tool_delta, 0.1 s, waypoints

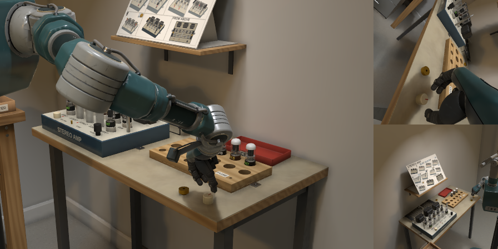R 55 506 1090, 30 94 16, -47 0 88, 39, tips 15 20 124, 23 74 125, 7 74 126, -10 40 66, -22 39 59. Base. Camera 1361, 0 31 95, 100 -1 0

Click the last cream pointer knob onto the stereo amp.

R498501500500500500501t500499500i500500500m500500500r500500499l500500500 B500501500
